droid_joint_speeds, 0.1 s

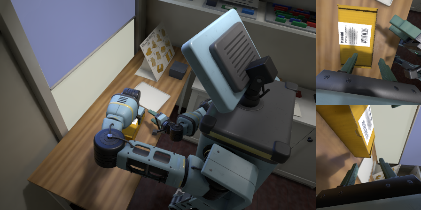R joints 29 15 -72 112 -48 -101 -18, 401 -86 87, 89 -33 -31, 33 2 94, 60. L joints 100 20 -104 94 91 -69 -11, 448 32 146, 5 -13 -99, -99 -10 -3, 60. Torso joints 519. Base. Camera 75 561 987, 28 -61 -74, -86 -50 8

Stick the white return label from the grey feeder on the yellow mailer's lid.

[-0.10, 0.62, 0.18, 0.62, 0.21, 0.03, -0.05, 0.46, -0.03, 0.10, -0.02, 0.13, -0.02, 0.01, 0.03, 0.45, 0.010, 0.000, 0.000, 0.00]
